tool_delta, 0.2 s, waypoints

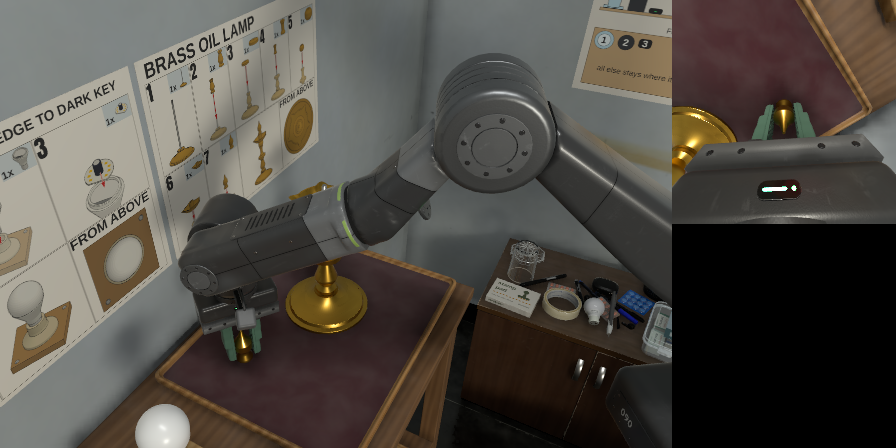R -143 663 587, 0 100 0, -91 0 -41, 27. Camera 693, 0 59 81, 100 0 0

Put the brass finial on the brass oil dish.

R499499482500500500473
